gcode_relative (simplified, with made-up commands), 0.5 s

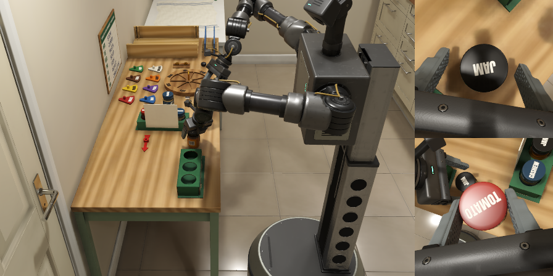R 495 -221 235, 54 33 -78, 51 -86 -1, 53. L 546 -124 70, 27 -44 -86, -86 -51 0, 85. Base. Camera 402 1383 1141, 5 -81 -59, -100 -5 -1

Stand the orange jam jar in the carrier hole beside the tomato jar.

T1 G91 G1 X0.0 Y0.0 Z0.0 A0.0 B0.0 C0.0 S43.2
T2 G91 G1 X0.4 Y0.2 Z0.0 A0.0 B0.0 C0.0 S46.6
